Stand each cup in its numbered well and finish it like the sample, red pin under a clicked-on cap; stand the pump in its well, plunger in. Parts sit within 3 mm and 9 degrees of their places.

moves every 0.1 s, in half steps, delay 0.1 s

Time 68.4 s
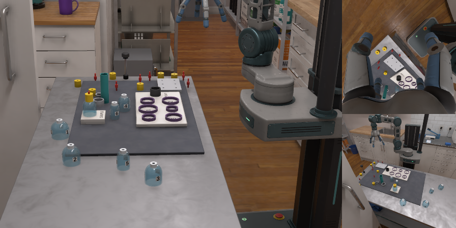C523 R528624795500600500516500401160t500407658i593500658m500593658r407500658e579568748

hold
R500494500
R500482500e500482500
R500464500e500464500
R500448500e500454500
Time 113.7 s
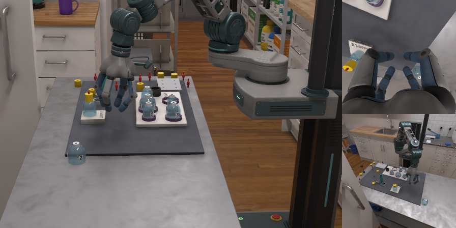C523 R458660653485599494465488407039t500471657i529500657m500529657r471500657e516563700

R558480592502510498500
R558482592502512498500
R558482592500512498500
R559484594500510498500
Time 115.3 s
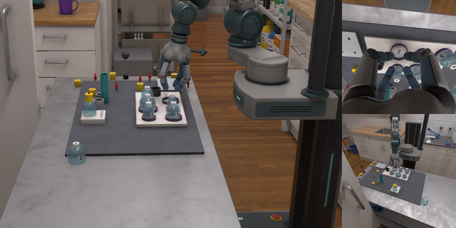C523 R499670718485599497443489419039t500471657i529500657m500529657r471500658e552551740

hold
hold
hold
hold
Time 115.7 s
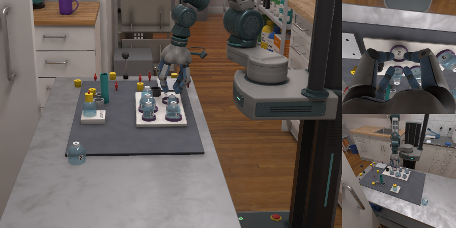C523 R499670718485599497443489419039t500471657i529500657m500529657r471500658e552551739

R500500500
R498490498t500488500i512500500m500513500r488500500
R494472493500502500500t500482500i519500500m500519500r481500500
R484456475500504500500t500484500m500517500
R469450449500506498500i510500500
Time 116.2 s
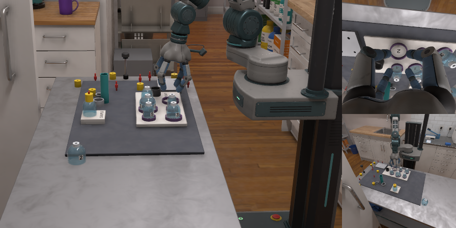C523 R498665716485599497442489420070t500455657i544500658m500544657r456500658e554551740

R454456428500506498500
R447470415500508498500e453508463
R444484410498508498500e439516452
R444494408498508498500e435518444
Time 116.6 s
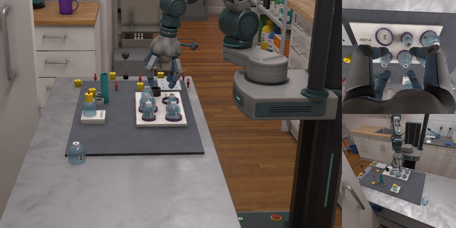C523 R487658699486599498437489423077t500452657i548500657m500548657r452500658e546552733

R441500406498510498500e434522440
R441504406498510498500e433522435
R444508408498510498500e434522432
R444510408498510498500e439526433
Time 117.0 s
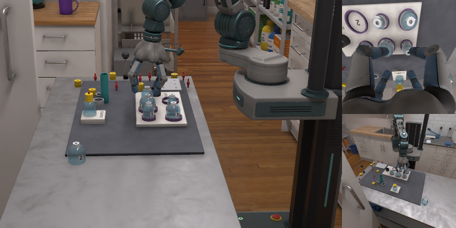C523 R475659680488599498431490428077t500452657i548500657m500548657r452500658e532557719

R442510408498510498500
R442510410496510499500
R442512408496510499500
R444512408498512500500
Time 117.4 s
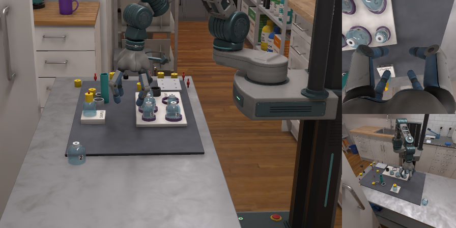C523 R463661660490599497426491434077t500452657i548500657m500548657r452500658e518564704

R444510408498512500500
R444510408498510498500
R442512408498508498500
R442512408498510500500
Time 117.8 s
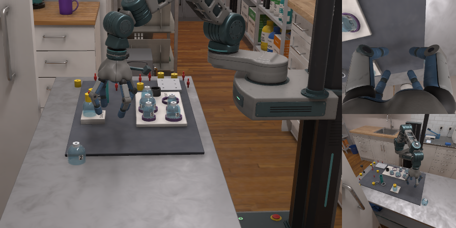C523 R453663643492600497421492439077t500452657i548500657m500548657r452500658e510571692

R444510408496510501500
R444510408496508501500
R442512410498508500500
R444512410498506500500
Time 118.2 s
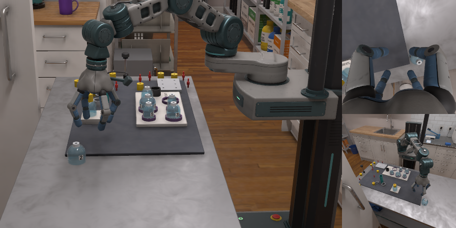C523 R439666621493600496417492445077t500452657i548500657m500548657r452500658e498586670

R453514422498506500500
R464518446
R479516470
R491508488
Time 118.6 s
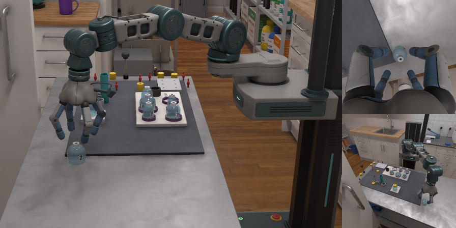C523 R432669609493600495415492448077t500452657i548500657m500548657r452500658e493600657

hold
hold
hold
R498518500
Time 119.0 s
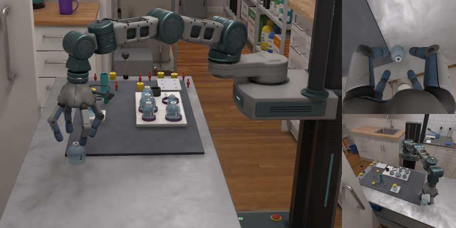C523 R432669609493600495415491447077t500452657i548500657m500548657r452500658e493600656

R498536502t500506500i494500500m500494500r506500500
R498552502t500512500i488500500m500488500r512500500
R500556500t500512500i488500500m500488500r513500500
R500548500t500512500i488500500m500488500r513500500e496526501
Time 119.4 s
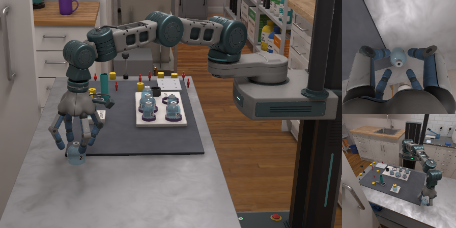C523 R432679609493600495415491447057t500462657i539500658m500539657r461500658e493604656

R498534500t500502499i497500499m500498499r503500499e499522504
R498516502t500506498i491500497m500491497r509500497
R500506500t500509497i485500495m500485495r514500495
Rt500512496i481500493m500481493r518500493
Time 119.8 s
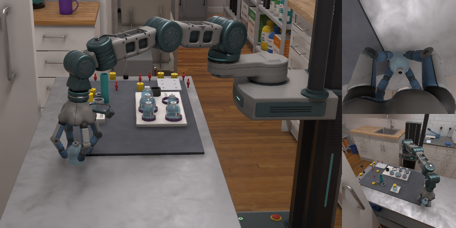C523 R431683609493600495415491448047t500468657i533500657m500534657r467500657e492607656

Rm500482494
Ri483500494
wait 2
R500482500
R503462503
R513448522
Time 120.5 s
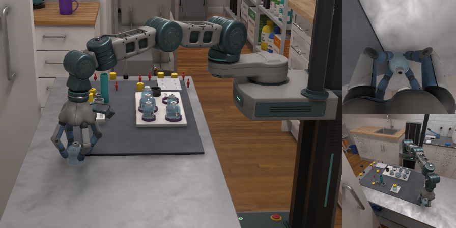C523 R431681609493600495415491447046t500468656i533500657m500533657r467500657e492605657

R526446546500498500500
R539450569500494500500
R553460585500492498500
R558470592500492498500
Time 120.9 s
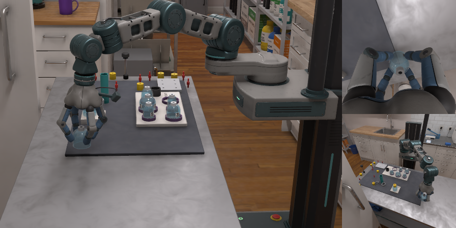C523 R438671619492600495417490445046t500468656i533500657m500533657r467500657e497588671

R559476594500492498500e540436592
R559478594502490498500
R559480594502490498500
R556480592500490498500
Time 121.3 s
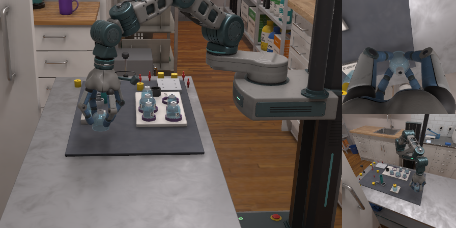C523 R450666639492600494421490440046t500468656i533500657m500533657r468500657e507574690

R556480592500490498500
R557478594502490498500
R559478594502490498500
R558480592502490498500
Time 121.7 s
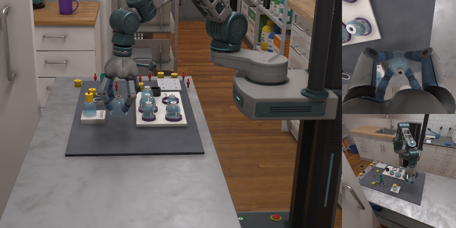C523 R462662658492600494425490434046t500468656i533500657m500533657r468500657e518564706

R556480592500490498500
R557482594501488496500
R559484594502488498500
R559486594502490498500
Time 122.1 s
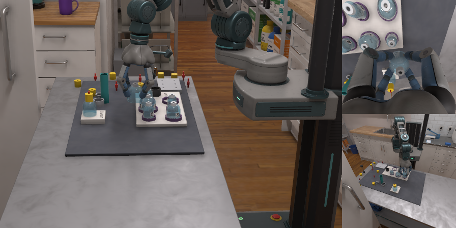C523 R474658677494600493431491429046t500468656i533500657m500533657r468500657e530557721

R559490594500490498500
R557496594500490498500
R556502592502490498500
R556512590502492498500
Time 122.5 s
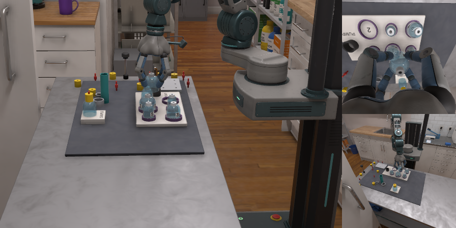C523 R484656695494600492435490424046t500468656i533500657m500533657r468500657e541553731

R554526589500492498500
R548546580500494498500
R540560563502494500500
R524562538502496500500
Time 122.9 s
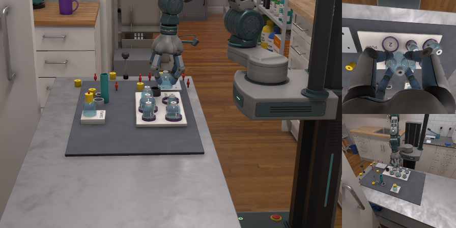C523 R496663714495600492440490420046t500468656i533500657m500533657r468500657e551552741

R512552518e477514497
R503530505e485512497
R502508502500500500500
R500498498
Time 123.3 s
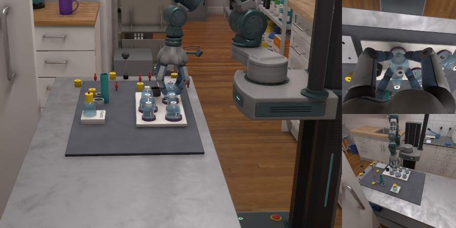C523 R499672718496600492441491420046t500468656i533500657m500533657r468500657e547554740

hold
hold
R498508500
R498518502
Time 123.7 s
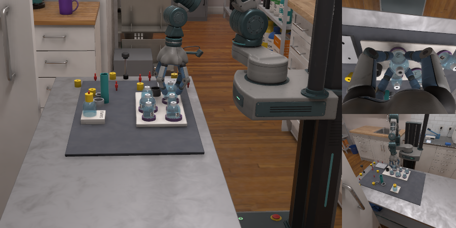C523 R499673718496600492441491419046t500468656i533500657m500533657r468500657e547554740

R498522502
R500518500t500508498i487500495m500486495r512500496
R500510498t500503500i496500499m500495499r504500499
R500506500t500499500i501500500m500501500r499500500
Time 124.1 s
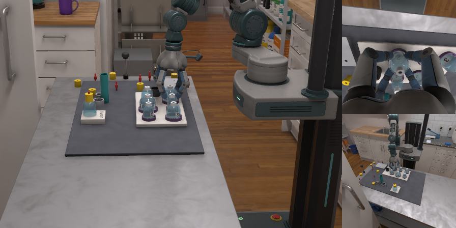C523 R499676718496600492441491419047t500467657i533500657m500534657r467500657e544555739

Rt500497500i503500500m500503500r497500500
Rt500495500i505500500m500505500r495500500
Rt500490500i509500500m500509500r490500500
Rt500492500m500507500r492500500
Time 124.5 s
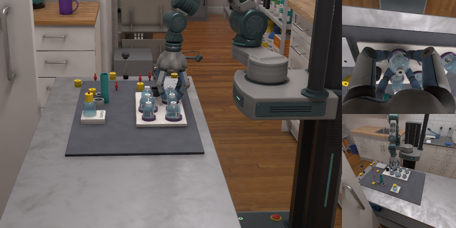C523 R499677718496600492441491419058t500462657i538500657m500539657r462500657e544555739

Ri505500500
hold
R500488500
R500468500
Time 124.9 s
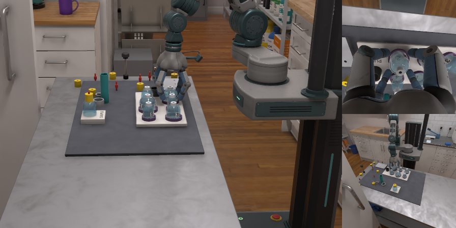C523 R499676718496600492441491419068t500457657i543500657m500543657r457500657e545555739

R502450502
R503438505
R507442525
R516462554502500500500
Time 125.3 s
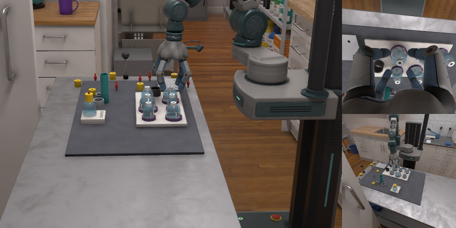C523 R499664720495600492441491419068t500457657i543500657m500543657r457500657e554552743

R524486583503500497500t500511500i489500500m500489500r511500500
R529504598503500497500
R531516606503500497500t500511500i489500500m500489500r511500500
R533524607505500497500t500507500i492500500m500492500r508500500
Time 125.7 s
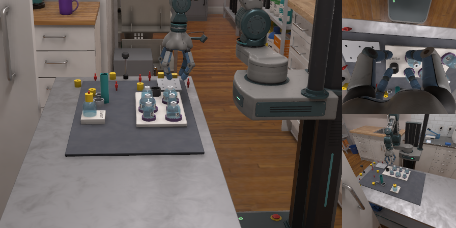C523 R505664740496600494441493419047t500467657i534500657m500534657r466500657e561551748

R533526605505500497500t500503500i495500499m500495499r505500499
R531528606505500497500t500503500i496500500m500497500r503500500
R531526606505500497500t500503500i496500500m500496500r504500500
R530526604505500497500t500503498i495500498m500494498r505500498
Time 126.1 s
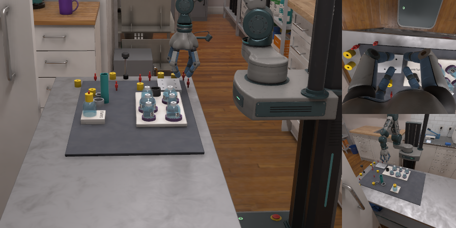C523 R512670762499600497442497419038t500472657i528500657m500528657r471500657e562553754

R527526588506500499500t500502500i498500500m500497500r503500500
R520528563t500503499i495500498m500496498r504500498
R512522536t500507498i490500496m500491496r510500496e496514519
R503510516t500499500i499500500m500499500r501500500
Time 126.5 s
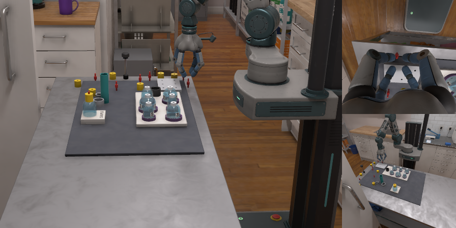C523 R516675776500600499442499419030t500475656i524500656m500524656r476500656e560554758

Rt500502500i495500499m500495499r505500499
Rt500497501i504500502m500504502r496500502
Rt500503499i497500499m500498499r502500499
Rt500497502i506500503m500506503r494500503
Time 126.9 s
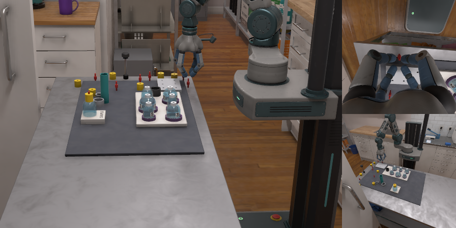C523 R516675777500600499442499419026t500476656i521500655m500521655r479500655e560556760

hold
R500506498t500501501i500500502m500500502r500500502
R502518498t500504500i497500501m500497501r503500501
R502526498t500505500i495500500m500495500r504500500
R500528500t500504500i495500500m500495500r505500500
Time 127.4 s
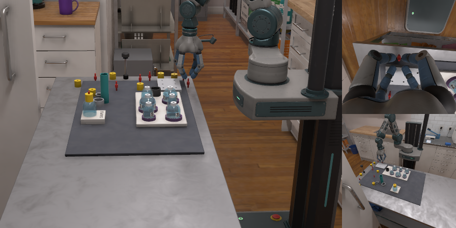C523 R516678776500600500442499419026t500478657i522500658m500522657r478500657e558557760

R500520500t500505500i495500500m500495500r505500500
Rt500505500i495500500m500495500r505500500
Rt500505500i495500500m500495500r505500500
Rt500505500i495500500m500495500r505500500
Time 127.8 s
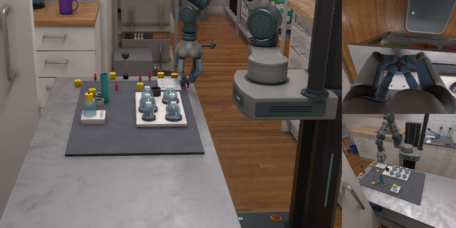C523 R516681776500600499442499419014t500483657i516500658m500517657r483500657e556557761

Rt500505500i495500500m500495500r505500500
Rt500505500i495500500m500495500r505500500
R500500500t500505500i495500500m500495500r505500500
R500498500t500505500i494500500m500494500r506500500
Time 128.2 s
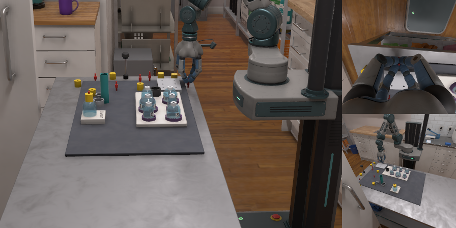C523 R516681776500600500442499419004t500489658i511500658m500512658r488500658e556557761

R499484494t500502499i497500498m500497498r503500498
R496468482t500504497i492500495m500492495r507500495
R492462455t500507495i488500492m500488492r512500493
R486462425t500508495i487500492m500487492r513500493
